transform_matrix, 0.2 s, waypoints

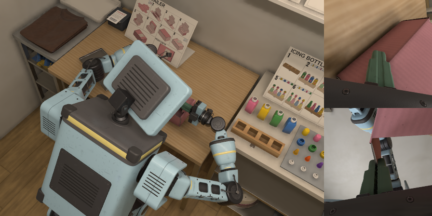R 484 -83 192, 0 100 -1, -27 0 -96, 2. L 639 76 74, -8 -70 -70, -57 -55 62, 0. Base. Camera -382 -461 1445, 51 28 -81, 56 -82 7
right matrix: 0.963 -0.269 0.001 0.484 -0.002 -0.005 1.000 -0.083 -0.269 -0.963 -0.005 0.192; gripper: 0.002
left matrix: 0.820 -0.566 -0.084 0.639 -0.450 -0.548 -0.705 0.076 0.353 0.616 -0.705 0.074; gripper: 0.000
base: 0.000 0.000 0.000

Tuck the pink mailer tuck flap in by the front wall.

right matrix: 0.994 0.106 0.011 0.486 -0.011 -0.004 1.000 -0.083 0.106 -0.994 -0.003 0.178; gripper: 0.000
left matrix: 0.820 -0.566 -0.084 0.638 -0.450 -0.548 -0.705 0.075 0.353 0.616 -0.705 0.073
